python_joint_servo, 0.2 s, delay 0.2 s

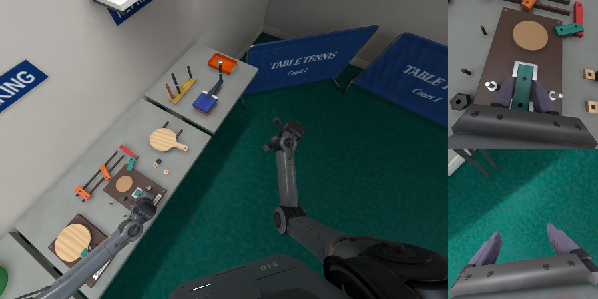R joints 8 -3 16 95 33 -94 109, 473 -355 95, 17 9 -98, 37 -93 -2, 94. L joints 5 58 -61 105 17 -69 -81, 375 399 32, 44 44 -78, 71 -70 0, 41. Torso joints 577. Base. Camera 214 -14 864, 35 -9 -93, -24 -97 0
right.servo_j([0.137, -0.059, 0.285, 1.650, 0.580, -1.641, 1.910])
right.gripper.move(0.094)
left.servo_j([0.084, 1.006, -1.059, 1.829, 0.291, -1.196, -1.421])
left.gripper.move(0.041)
torso.move(0.577)
base.move(0.000, 0.000, 0.000)

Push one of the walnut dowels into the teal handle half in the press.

left.servo_j([0.063, 1.037, -1.014, 1.890, 0.255, -1.228, -1.408])
